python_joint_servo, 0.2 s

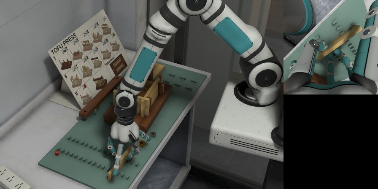R joints -25 36 121 14 20 21, 462 208 825, 2 10 -99, 98 -17 0, 23, tips 0 -20 146, 113 -37 129, 11 16 147, -12 16 147, -112 -36 130. Torso joints 701. Base. Camera 10 1234 1960, 28 -74 -61, -94 -35 0
arm.servo_j([-0.428, 0.627, 2.106, 0.247, 0.356, 0.374])
arm.gripper.move(0.023)
arm.move_thumb(0.000, -0.020, 0.146)
arm.move_index(0.113, -0.037, 0.129)
arm.move_middle(0.011, 0.016, 0.147)
arm.move_ring(-0.012, 0.016, 0.147)
arm.move_little(-0.112, -0.036, 0.130)
torso.move(0.701)
base.move(0.000, 0.000, 0.000)

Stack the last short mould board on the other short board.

arm.servo_j([-0.428, 0.645, 2.102, 0.258, 0.340, 0.362])
arm.move_thumb(0.000, -0.019, 0.146)
arm.move_ring(-0.012, 0.016, 0.146)
arm.move_little(-0.112, -0.036, 0.129)
